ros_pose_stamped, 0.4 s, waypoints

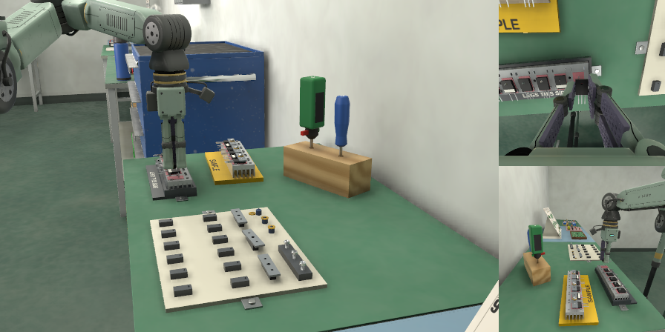R 561 49 840, 0 0 -100, -6 -100 0, 19. Base. Camera 499 -941 1130, 20 93 -30, 98 -22 -1
pose: {position: {x: 0.5605, y: 0.0495, z: 0.8399}, orientation: {x: -1.000, y: 0.029, z: 0.002, w: 0.002}}
gripper: {position: 0.0194}
base: {forward: 0.0000, left: 0.0000, turn_left: 0.000}

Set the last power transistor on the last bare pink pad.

pose: {position: {x: 0.5603, y: 0.0559, z: 0.8334}, orientation: {x: -1.000, y: -0.016, z: 0.002, w: 0.000}}
gripper: {position: 0.0117}
base: {forward: -0.0005, left: 0.0002, turn_left: 0.000}
